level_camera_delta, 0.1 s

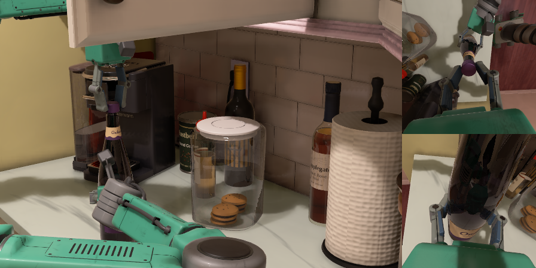R -176 462 1131, -17 29 94, 98 0 17, 67. L -176 268 1123, 0 100 0, -69 0 -72, 30. Base. Camera 560, 0 28 96, 100 1 0

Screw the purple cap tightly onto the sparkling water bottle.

R500500500500500500490 L500508500500500500491
